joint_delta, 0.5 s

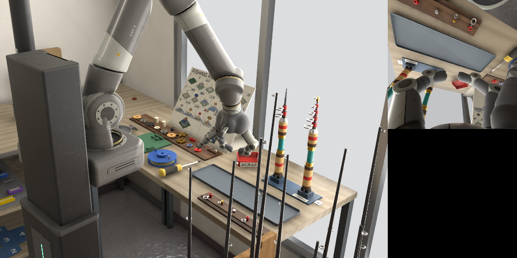R joints 12 19 -16 130 -134 -29 23, 488 -165 175, 25 6 -97, -24 97 0, 21, tips 0 -24 158, 30 125 157, 0 21 160, -30 124 157. Torso joints 796. Base. Camera -612 -1038 856, 66 64 -39, 70 -71 1

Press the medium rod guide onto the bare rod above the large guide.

R687547703609714684173500t500499500i500500500m500500500r500500501 B500500500
